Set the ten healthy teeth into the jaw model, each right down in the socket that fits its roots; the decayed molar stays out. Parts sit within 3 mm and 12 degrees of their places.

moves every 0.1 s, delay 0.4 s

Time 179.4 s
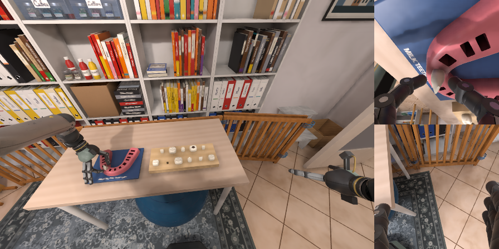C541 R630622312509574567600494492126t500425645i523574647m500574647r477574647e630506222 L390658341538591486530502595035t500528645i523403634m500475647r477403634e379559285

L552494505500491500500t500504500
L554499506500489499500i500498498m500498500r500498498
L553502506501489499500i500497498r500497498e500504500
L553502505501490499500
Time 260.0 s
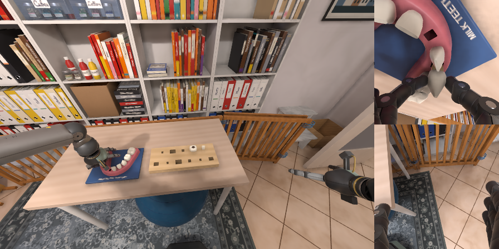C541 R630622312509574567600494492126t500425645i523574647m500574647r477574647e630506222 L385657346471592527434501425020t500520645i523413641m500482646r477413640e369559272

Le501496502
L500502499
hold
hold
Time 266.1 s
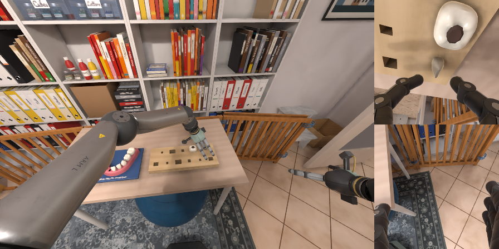C541 R629622312509574567600494492126t500425645i523574647m500574647r477574647e630506222 L528658379540591513469500595033t500526645i523398629m500475647r477398629e455567313

Lt500494500m500505500
Lt500494500m500505500
Lt500499500m500501500
Lt500496498i500502502m500506497r500502501
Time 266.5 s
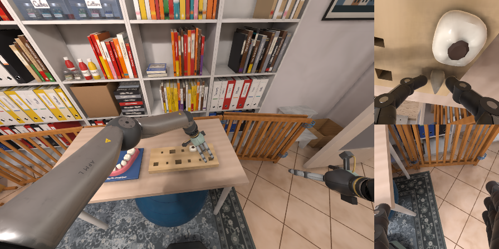C541 R629622312509574567600494492126t500425645i523574647m500574647r477574647e630506222 L528663379539591513469500595021t500520645i523398629m500481647r477398629e457569312

Lt500496498i500504504m500508497r500506505
Lt500494498i500506505m500508497r500506505
L500499499i500506505r500506505
L500496499i500506505r500506505
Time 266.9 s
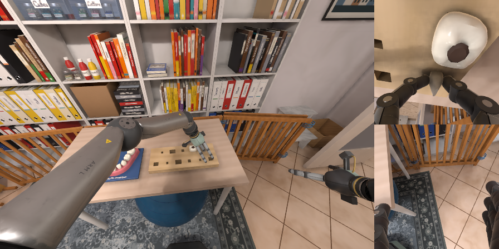C541 R629622312509574567600494492126t500425645i523574647m500574647r477574647e630506222 L528663379539591513469500595016t500517646i523398629m500483647r477398630e457569312

L499490499i500507505r500507505
L498478498i500504503r500505503
L496466498e489472504
L486461495i500502501r500502501e477467504
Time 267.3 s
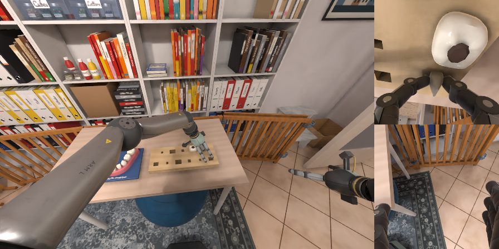C541 R629622312509574567600494492126t500425645i523574647m500574647r477574647e630506222 L528663379539591513469500595014t500516645i523404634m500484646r477405635e457569312

L473462492500501500500i500502501r500503502e465466502
L461472489500502500500e455473500
L453485486499503500500i500502501
L448495484499503500500
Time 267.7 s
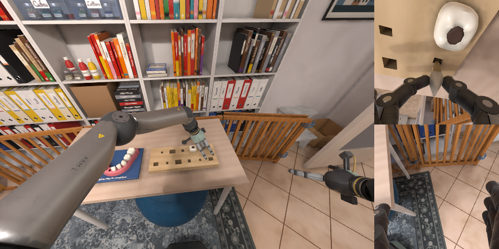C541 R629622312509574567600495492126t500425645i523574647m500574647r477574647e630506222 L527652378540591513469500595014t500516645i523408638m500484646r477411639e450559314

L448499484i500503501
L448500484500502500500
L449500484500503500500
L449500484499503500500e459490483
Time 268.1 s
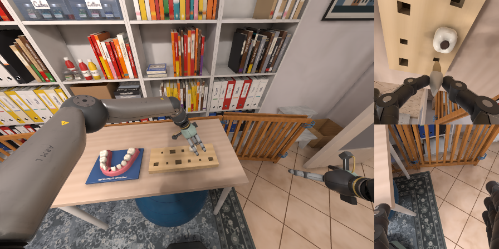C541 R629622312509574567600494492126t500425645i523574647m500574647r477574647e630506222 L510642373539591512472500596014t500516645i523411640m500484646r477413641e428551312

L447500484499503500500e461490481
L449500484500503500500e464492480
L449501484500503500500e464495478
L448501484499503500500e467494477
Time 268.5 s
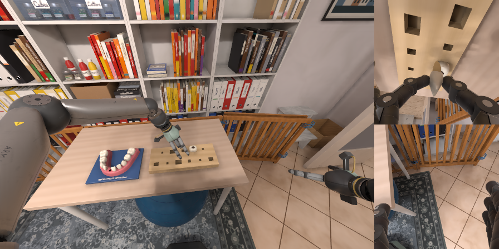C541 R630622312509574567600495492126t500425645i523574647m500574647r477574647e630506222 L488642367540591511475499597014t500516645i523414640m500484646r477414641e408548306

L448500485e469494476
L449500484500502500500e471495475
L449501484500503500500e475495476
L449501484500503500500e474501474
